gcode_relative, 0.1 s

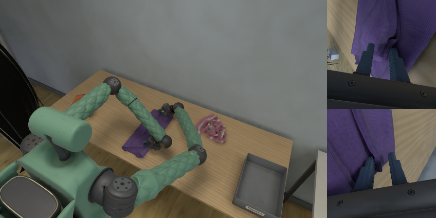R 947 63 28, 0 79 -61, 0 61 79, 25. L 609 -11 36, 1 79 -62, 7 -62 -78, 26. Base. Camera -180 -585 1332, 63 34 -70, 49 -87 1

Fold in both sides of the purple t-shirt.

T1 G91 G1 X-0.3 Y-4.6 Z3.4 A0.0 B0.0 C0.0 S25.6
T2 G91 G1 X-0.1 Y-4.3 Z3.5
